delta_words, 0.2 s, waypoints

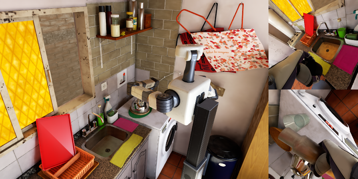R 350 1098 1721, -87 -2 50, 7 99 15, 14, tips 16 23 121, 20 57 123, 7 47 123, -12 53 120, -27 73 109. L 92 896 1447, 0 100 0, 83 0 55, 46, tips 15 -15 124, 21 -75 125, 5 -76 125, -12 -68 122, -28 -83 110. Base. Camera 1211, 1 46 89, 100 -1 0

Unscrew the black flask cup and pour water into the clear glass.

R up 8 near 1 tipnear 4 tipleft 1 close 14t504541484i500479492m499491495r500498499l500498500 L up 1 near 1 close 15t502465490i499522494m501514496r500502500l500500500 B500500500
